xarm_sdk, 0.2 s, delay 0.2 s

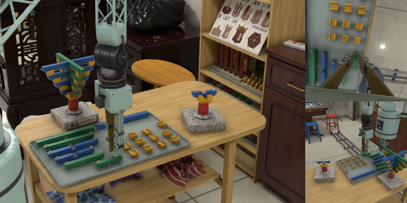R 535 285 71, 0 0 -100, 1 -100 0, 28. Base. Camera -79 -1015 923, 46 78 -43, 86 -51 -1
arm.set_servo_cartesian([535.1, 284.9, 70.5, 180.0, 0.1, 0.8])
arm.set_gripper_position(133)
base.move(0.0, 0.0, 0.0)

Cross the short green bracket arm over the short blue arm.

arm.set_servo_cartesian([536.1, 284.6, 47.3, 180.0, 0.1, 0.3])
